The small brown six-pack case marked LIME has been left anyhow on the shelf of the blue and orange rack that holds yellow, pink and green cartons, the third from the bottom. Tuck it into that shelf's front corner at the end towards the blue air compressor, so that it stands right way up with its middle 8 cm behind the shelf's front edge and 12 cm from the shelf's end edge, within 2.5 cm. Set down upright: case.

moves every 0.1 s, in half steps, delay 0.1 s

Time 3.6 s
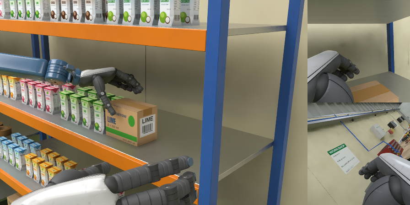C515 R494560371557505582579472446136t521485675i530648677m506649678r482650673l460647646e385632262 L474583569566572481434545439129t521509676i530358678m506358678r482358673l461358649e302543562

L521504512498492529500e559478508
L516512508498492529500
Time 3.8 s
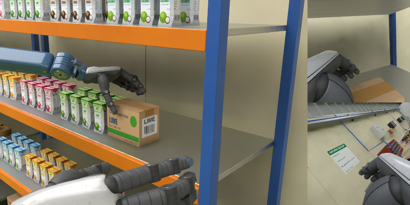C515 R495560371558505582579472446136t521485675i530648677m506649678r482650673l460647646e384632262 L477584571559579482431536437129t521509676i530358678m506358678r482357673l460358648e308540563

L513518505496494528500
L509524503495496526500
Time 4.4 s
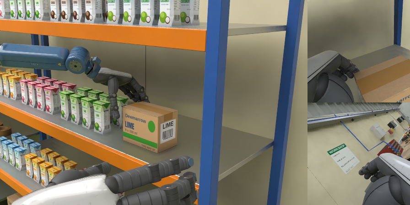C515 R495560371557505582579472446136t521485675i530648677m506649678r482650673l460647646e384632262 L480593573539589479428516433129t521509676i530358678m506358678r482357673l460358648e321540564

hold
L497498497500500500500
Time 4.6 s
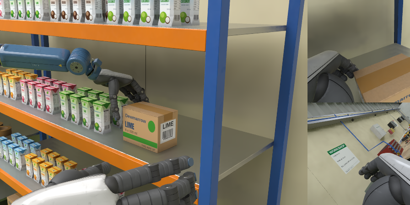C515 R494560371557505582579472446136t521485675i530648677m506649678r482650673l460647646e384632262 L480594573539590479427516433130t521509676i530357678m506358678r482357673l460358648e322540564

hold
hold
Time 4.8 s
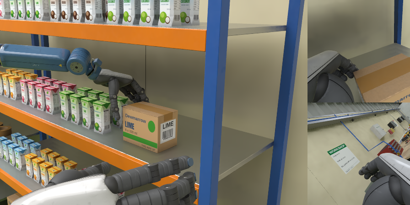C515 R494560371557505582579472446136t521485675i530648677m506649678r482650673l460647646e384632262 L480594573539590479427516433130t521509676i530357678m506358678r482357673l460358648e322540564

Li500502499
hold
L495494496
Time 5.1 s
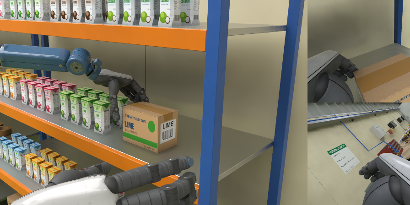C515 R495560371557505582579472446136t521485675i530648677m506649678r482650673l460647646e384632262 L480595573539590479427516433129t521509676i530358678m506358678r482357673l460358648e322540564

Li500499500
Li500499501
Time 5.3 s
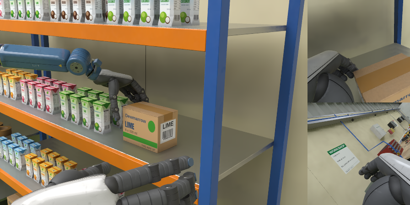C515 R495560371557505582579472446136t521485675i530648677m506649678r482650673l460647646e384632262 L480595573539590479427516433128t521509676i530359677m506358678r482357673l460358648e322540564

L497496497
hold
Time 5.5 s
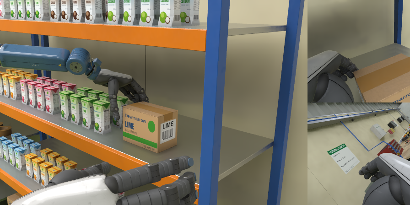C515 R494560371557505582579472446136t521485675i530648677m506649678r482650673l460647646e384632262 L479594573539590479427516433129t521509676i530358678m506358678r482357673l460358648e321540564

L499496496
L506494489
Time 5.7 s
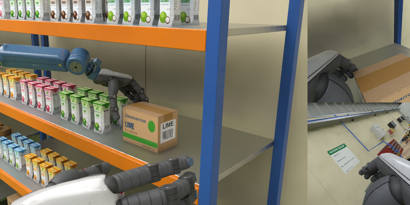C515 R495560371557505582579472446136t521485675i530648677m506649678r482650673l460647646e384632262 L479594573539590479427516433130t521509676i530357678m506358678r482357673l460358648e321540564

L517492481
L531490466i500501500
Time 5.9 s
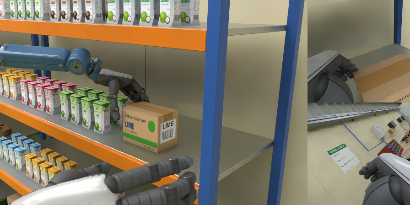C515 R494560371557505582579472446136t521485675i530648677m506649678r482650673l460647646e384632262 L480594572539590479427516433129t521509676i530358678m506358678r482357673l460358648e322540564

L542490458
L543492456
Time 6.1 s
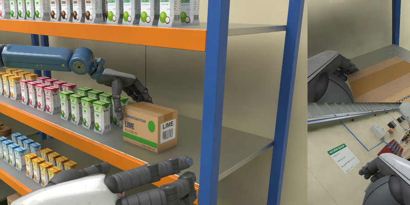C515 R494560371558505582579472446136t521485675i530648677m506649678r482650673l460647646e384632262 L484593568539590478427515433129t521509676i530359678m506358678r482357673l460358648e325541565

L539494461
L533496467
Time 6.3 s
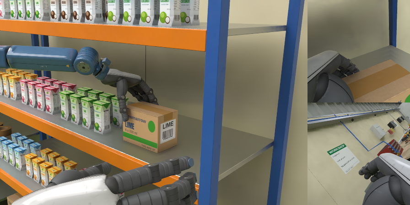C515 R495560371558505582579472446136t521485675i530648677m506649678r482650673l460647646e384632262 L489593564539590479427515433129t521509676i530359678m506358678r482357673l460358648e330542565

L527496471
L523498476
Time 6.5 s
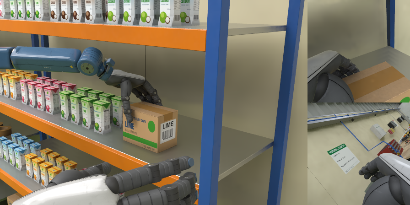C515 R495560371557505582579472446136t521485675i530648677m506649678r482650673l460647646e385632262 L493593561538590479427515433129t521509676i530359678m506358678r482357673l460358648e334544565

L520498479
L514500484
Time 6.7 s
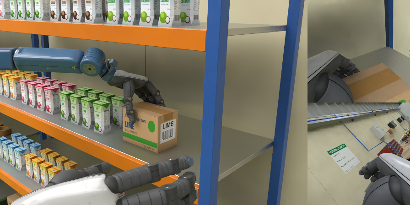C515 R494560371557505582579472446136t521485675i530648677m506649678r482650673l460647646e384632262 L496593559539590479427515433129t521509676i530359678m506358678r482357673l460358648e337544564

L508498490
L502498494
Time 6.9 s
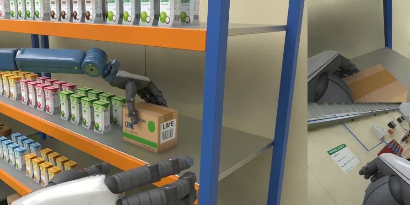C515 R495560371558505582579472446136t521485675i530648677m506649678r482650673l460647646e384632262 L497594558539590478427515433129t521509676i530359678m506358678r482357673l460358648e340545564

L499496497
hold
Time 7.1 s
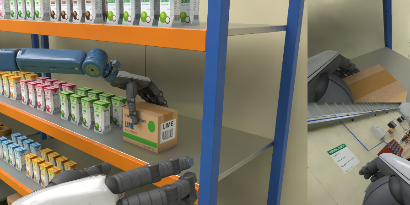C515 R495560371557505582579472446136t521485675i530648677m506649678r482650673l460647646e384632262 L498594558539590479427515433129t521509676i530359678m506358678r482357673l460358648e340545564

hold
Lt500496500i500503500m500504500r500503500l500499500
Lt500495500i500505500m500505500r500505500l500500501
Lt500495500i500505500m500505500r500505500l500502501
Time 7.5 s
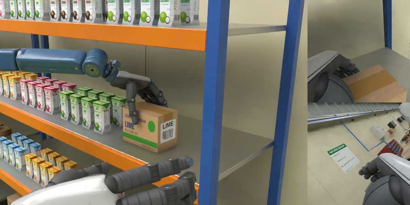C515 R494560371557505582579472446136t521485675i530648677m506649678r482650673l460647646e384632262 L498593558539590479427516433127t521507677i530360678m506359678r482358673l460357648e340545564

Lt500495500i500504500m500505500r500505500l500504502
Lt500495500i500504500m500505500r500505500l499500500
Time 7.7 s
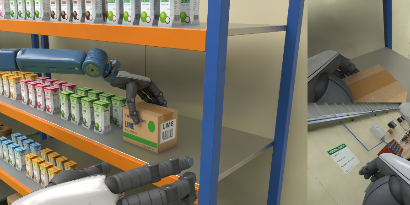C515 R495560371557505582579472446136t521485675i530648677m506649678r482650673l460647646e384632262 L498594558539590479427516433119t521503677i530364678m506363678r482362673l461360649e340545564

Lt500499500i500504500m500505500r500505500l500499500
Li500504500m500505500r500505500
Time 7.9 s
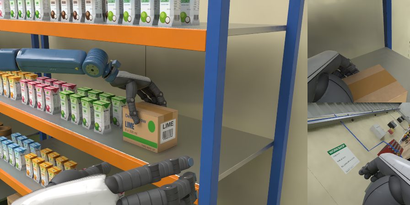C515 R495560371557505582579472446136t521485675i530648677m506649678r482650673l460647646e384632262 L498594558539590479427516433114t521502676i530366678m506366678r482365673l461361650e340545564

Li500505500m500505500r500505500
Li500499500m500505500r500505500l500497499
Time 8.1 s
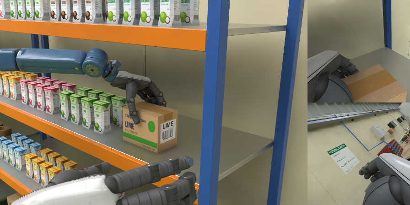C515 R495560371557505582579472446136t521485675i530648677m506649678r482650673l460647646e384632262 L498594557539590479427516433112t521502676i530368678m506369678r482369673l461360650e340545564

Lm500501500r500505500l500496498
Lt500494501i500503500l500498499
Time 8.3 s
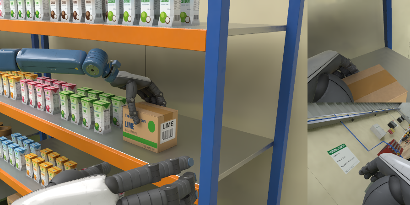C515 R495560371557505582579472446136t521485675i530648677m506649678r482650673l460647646e384632262 L498594558539590479427515433111t521503676i530369678m506372678r482372673l461359649e340545564

Lt500490501i500506500m500501500l500501501
Lt500488501i500506501m500503500l499501500
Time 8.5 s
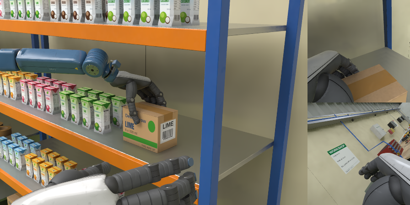C515 R495560371557505582579472446136t521485675i530648677m506649678r482650673l460647646e384632262 L498594558539590479427515433110t521501677i530369678m506371678r482374673l461357648e340545564

Ll499499500
Li500506501m500504500r500502500l499495498
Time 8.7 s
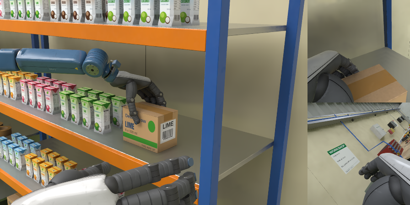C515 R495560371557505582579472446136t521485675i530648677m506649678r482650673l460647646e384632262 L498594557539590478427515433109t521500677i530369678m506371678r482374673l461359649e340545564

Ll500495498
Ll500499499
hold
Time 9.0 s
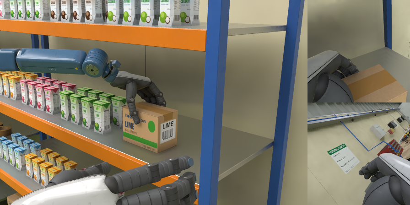C515 R495560371557505582579472446136t521485675i530648677m506649678r482650673l460647646e384632262 L498594558539590479427515433109t521501677i530369678m506372678r482374673l460354647e340545564

Lm500503500l500499499
Lt500481501i500510500m500505499r500503500
Lt501469500i500516500m500508499r500504500l500499500
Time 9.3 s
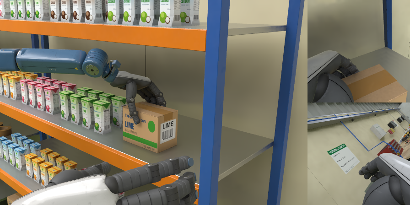C515 R495560371557505582579472446136t521485675i530648677m506649678r482650673l460647646e384632262 L498594558539590479427515433109t521501677i530369678m506372678r482374673l460354646e340545564

Lt501466500i500518501m500509500r500505500l500500501
L497492497t501466500i499518501m500510500
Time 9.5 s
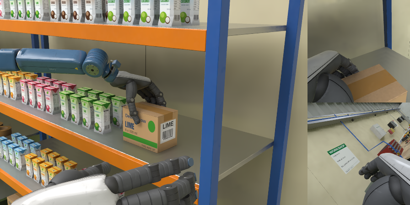C515 R495560371557505582579472446136t521485675i530648677m506649678r482650673l460647646e384632262 L498594557539590478427515433107t522500677i530370678m506372678r482374673l460353646e340545564

L499488497
L499484497m500510499
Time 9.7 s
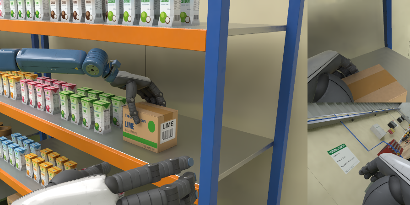C515 R495560371557505582579472446136t521485675i530648677m506649678r482650673l460647646e384632262 L498593557539590478427515433107t521500677i529370678m506372678r482375673l460354646e340545564

L496480499
L496474499
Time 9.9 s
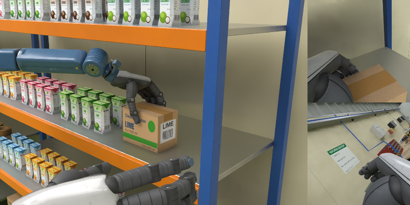C515 R495560371557505582579472446136t521485675i530648677m506649678r482650673l460647646e384632262 L498593557538590478427515433107t521500677i529370678m505373678r482375673l460354646e340545564

L496470499
L495468496
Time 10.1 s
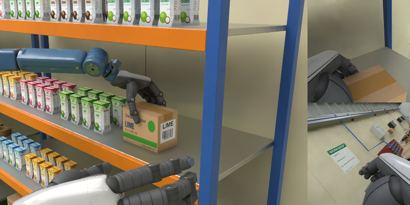C515 R495560371557505582579472446136t521485675i530648677m506649678r482650673l460647646e384632262 L498593558538590478427515433107t519500677i529371678m505373678r482375673l460354646e340545564

L493468495
hold
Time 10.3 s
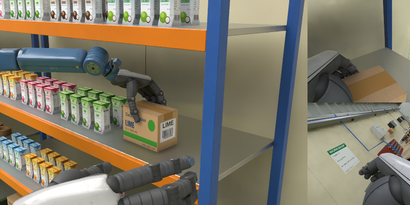C515 R495560372557505582579472446136t521485675i530648677m506649678r482650673l460647646e384632262 L498592558538590478427515433107t519500677i529371678m505373678r482375673l460354646e340545564

L492468497
hold
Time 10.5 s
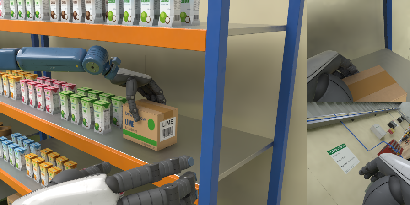C515 R495560371557505582579472446136t521485675i530648677m506649678r482650673l460647646e384632262 L498591558539590479427515433107t519500677i529371678m505373678r482375673l460354646e340545564

R497498497
L496484492
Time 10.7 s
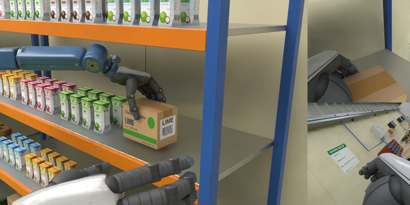C515 R495560371557505582579472446136t521485675i530648677m506649678r482650673l460647646e384632262 L498590558539590479427515433107t519500677i529371678m505373678r482375673l460354646e340545564

L502482484
L509482469
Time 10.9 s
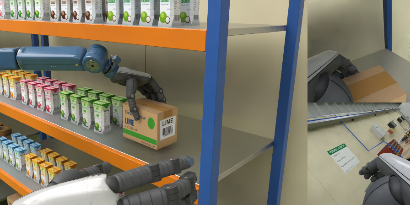C515 R495560371557505582579472446136t521485675i530648677m506649678r482650673l460647646e384632262 L498590557539590478427515433107t518500677i529371678m505373678r482375673l460354646e340545564

L515482457
L522482442
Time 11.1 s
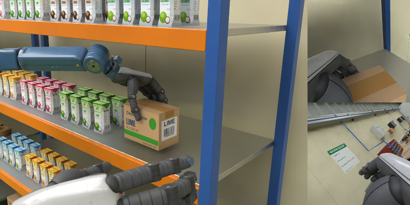C515 R495560371557505582579472446136t521485675i530648677m506649678r482650673l460647646e384632262 L500590554539590478427515433107t518500677i529371678m505373678r482375673l460354646e342545564

L526482431
L532482420
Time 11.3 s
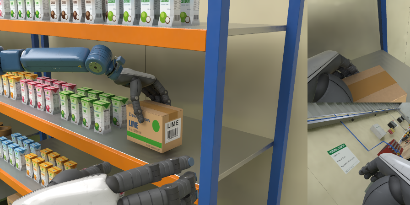C515 R495560371558505582579472446136t521485675i530648677m506649678r482650673l460647646e384632262 L503589548539590478427515433107t518500677i529371678m505373678r482375673l460354646e345546564

L538484410e578514483
L542484405e584512479
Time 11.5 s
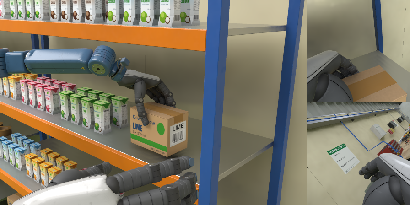C515 R495560371558505582579472446136t521485675i530648677m506649678r482650673l460647646e384632262 L508590540539590478427515433107t518500677i529371678m505373678r482375673l460354646e351548563

L541484406501500498500e585514475
L537482413e574514475
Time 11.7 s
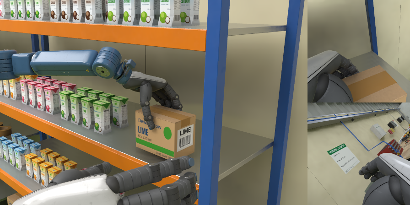C515 R495560371558505582579472446136t521485675i530648677m506649678r482650673l460647646e384632262 L513590530539590479427515433107t518500677i529371678m505373678r482375673l460354646e359549561

L532484420e573514473
L529482430e569508473
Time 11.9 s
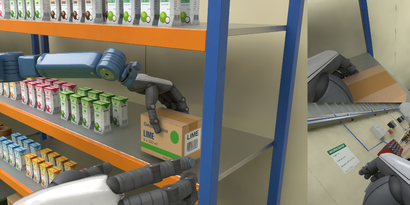C515 R495560371558505582579472446136t521485675i530648677m506649678r482650673l460647646e384632262 L518590521539590479428516433107t518500677i529371678m505373678r482375673l460354646e366551559

L524484437500498500500e562508473
L521486448e553508476
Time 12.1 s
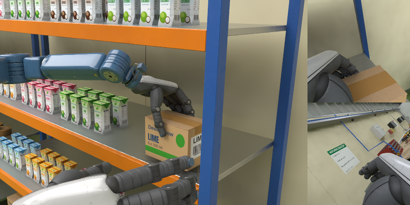C515 R495561371558505582579472446136t521485675i530648677m506649678r482650673l460647646e384632262 L522590514539590479428515433107t519500677i529371678m505373678r482375673l460354646e372552556

L513492456e543506479
L506502472e529512485
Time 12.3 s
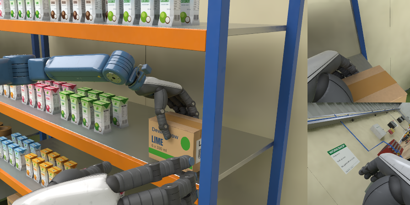C515 R495560371558505582579472446136t521484675i530648677m506649678r482650673l460647646e384632262 L525590509539590479428515432107t519500677i529371678m505373678r482375673l460354646e378553554

L499506485e516510491
L495504496e511508493
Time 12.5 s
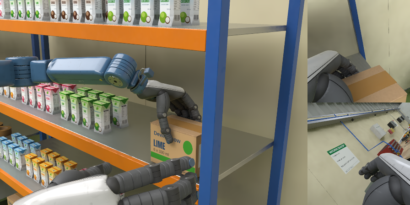C515 R495560371558505582579472446136t521484675i530648677m506649678r482650673l460647646e385632262 L526592506539590479428515432107t519500677i529371678m505373678r482375673l460354646e380554553

L492500499e508502496
L492500499e508500496
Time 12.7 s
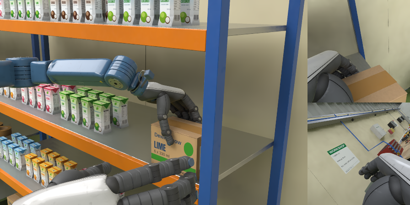C515 R495560371557505582579472446136t521484675i530648677m506649678r482650673l460647646e384632262 L526593507539590479428515432107t520500677i529370678m505373678r482375673l460354646e380555553

Le508502496
Lt501465499i500518500
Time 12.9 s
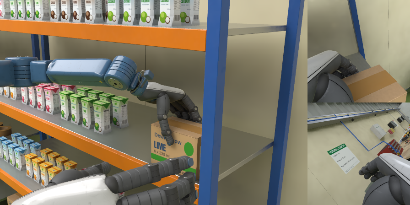C515 R495560371557505582579472446136t521484675i530648677m506649678r482650673l460647646e384632262 L526593507539589479428515432107t521500677i529370678m505372678r482375673l460354646e380554553

hold
hold
